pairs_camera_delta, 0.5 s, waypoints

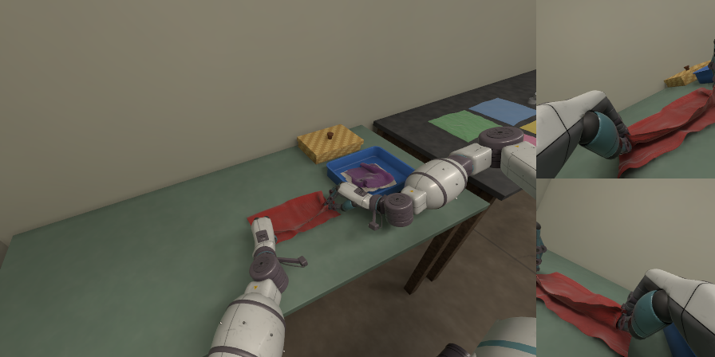R 242 100 992, -44 41 80, -50 -85 16, 0, tips 22 50 153, 31 63 155, 6 57 153. L -7 193 907, 3 25 97, 31 92 -25, 0, tips 18 -50 154, 26 -63 155, 6 -60 152. Base. Camera 773, -5 -76 -65

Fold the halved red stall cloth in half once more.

R: position x=+0 y=+0 z=+0 grip=+34 thumb thumb_x=-1 thumb_y=-20 thumb_z=+0 index index_x=-1 index_y=+24 index_z=+0 middle middle_x=-1 middle_y=+27 middle_z=+1 | L: position x=+0 y=+0 z=+0 rotation rx=+0.0 ry=+0.0 rz=+0.0 grip=+35 thumb thumb_x=+4 thumb_y=+21 thumb_z=+0 index index_x=+4 index_y=-24 index_z=+0 middle middle_x=+0 middle_y=-23 middle_z=+2 | base forward=+0 left=+0 turn_left=+0.0
